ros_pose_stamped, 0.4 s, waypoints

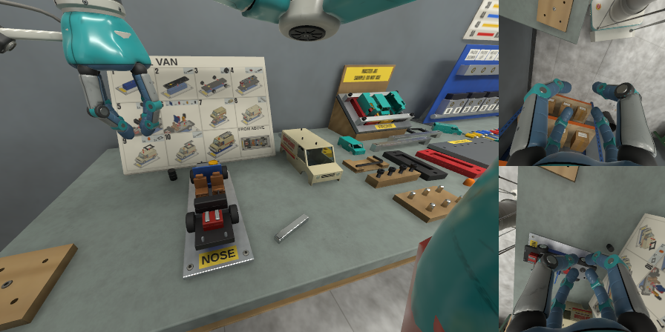R 442 -87 168, 0 1 -100, 63 -77 -1, 19, tips 0 -16 123, 16 0 123, 0 16 123, -16 0 123. L 354 279 239, 0 0 -100, -78 -62 0, 44, tips 0 29 123, 29 0 123, 0 -28 123, -29 0 123. Base. Head -41 32. Camera 145 -58 251, 64 -55 -53, -65 -76 0
right_pose: {position: {x: 0.4420, y: -0.0866, z: 0.1677}, orientation: {x: -0.942, y: -0.336, z: -0.001, w: 0.003}}
right_gripper: {position: 0.0189}
right_thumb: {thumb_x: 0.0000, thumb_y: -0.0161, thumb_z: 0.1230}
right_index: {index_x: 0.0158, index_y: 0.0000, index_z: 0.1229}
right_middle: {middle_x: 0.0000, middle_y: 0.0162, middle_z: 0.1230}
right_ring: {ring_x: -0.0156, ring_y: 0.0000, ring_z: 0.1233}
left_pose: {position: {x: 0.3536, y: 0.2791, z: 0.2393}, orientation: {x: -0.901, y: 0.433, z: 0.000, w: 0.002}}
left_gripper: {position: 0.0438}
left_thumb: {thumb_x: 0.0000, thumb_y: 0.0288, thumb_z: 0.1231}
left_index: {index_x: 0.0288, index_y: 0.0000, index_z: 0.1230}
left_middle: {middle_x: 0.0000, middle_y: -0.0284, middle_z: 0.1230}
left_ring: {ring_x: -0.0287, ring_y: 0.0000, ring_z: 0.1232}
base: {forward: 0.0000, left: 0.0000, turn_left: 0.000}
head: {pan: -0.707, tilt: 0.557}

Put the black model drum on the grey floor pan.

right_pose: {position: {x: 0.4721, y: -0.1028, z: 0.1387}, orientation: {x: -0.952, y: -0.305, z: 0.001, w: 0.003}}
right_gripper: {position: 0.0427}
right_thumb: {thumb_x: 0.0000, thumb_y: -0.0281, thumb_z: 0.1230}
right_index: {index_x: 0.0278, index_y: 0.0000, index_z: 0.1229}
right_middle: {middle_x: 0.0000, middle_y: 0.0282, middle_z: 0.1230}
right_ring: {ring_x: -0.0286, ring_y: 0.0000, ring_z: 0.1233}
left_pose: {position: {x: 0.3531, y: 0.2791, z: 0.2394}, orientation: {x: -0.901, y: 0.433, z: -0.001, w: 0.002}}
left_gripper: {position: 0.0440}
left_thumb: {thumb_x: 0.0000, thumb_y: 0.0289, thumb_z: 0.1231}
left_index: {index_x: 0.0292, index_y: 0.0000, index_z: 0.1234}
left_middle: {middle_x: 0.0000, middle_y: -0.0294, middle_z: 0.1235}
left_ring: {ring_x: -0.0292, ring_y: 0.0000, ring_z: 0.1234}
base: {forward: -0.0021, left: -0.0001, turn_left: 0.002}
